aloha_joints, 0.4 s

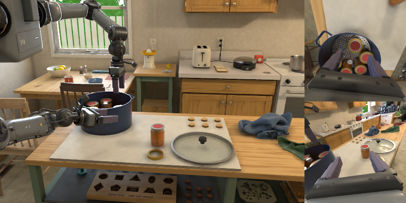R joints 12 36 -85 112 43 -14 -160, 372 19 204, 79 58 -21, 60 -80 0, 85. L joints 96 61 -118 118 -68 -8 -50, 386 316 234, 0 0 -100, -26 -96 0, 78. Torso joints 709. Base. Camera 536 -1072 665, 2 94 -34, 100 -2 0
[1.681, 1.061, -2.063, 2.062, -1.191, -0.138, -0.876, 0.83, 0.214, 0.629, -1.482, 1.954, 0.748, -0.240, -2.791, 0.90, 0.709, 0.000, 0.000, 0.000]

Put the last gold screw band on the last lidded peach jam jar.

[1.679, 1.054, -2.061, 2.055, -1.189, -0.135, -0.876, 0.83, 0.218, 0.631, -1.479, 1.955, 0.745, -0.241, -2.788, 0.90, 0.709, 0.014, -0.007, 0.023]
